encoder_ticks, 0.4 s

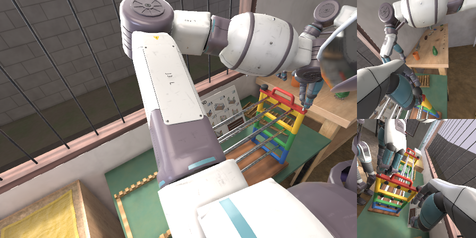R joints 86 74 -64 98 119 -83 -63, 588 -418 433, 0 -1 -100, 7 100 -1, 38, tips 21 29 153, 34 87 155, 9 88 154. L joints 125 2 -101 118 65 -57 93, 403 -329 440, -9 -12 -99, -77 64 -1, 24, tips 22 -37 153, 34 -81 154, 9 -81 154. Torso joints 542. Base. Camera 12 254 918, 73 -16 -67, -32 -94 -13
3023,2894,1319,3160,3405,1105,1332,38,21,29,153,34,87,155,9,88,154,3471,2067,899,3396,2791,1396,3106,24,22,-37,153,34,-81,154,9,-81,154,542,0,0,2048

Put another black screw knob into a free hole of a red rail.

3023,2894,1319,3160,3405,1105,1332,38,20,29,154,34,87,155,9,88,154,3456,2064,888,3400,2763,1394,3122,9,23,-47,150,33,-76,153,9,-75,152,542,0,0,2048
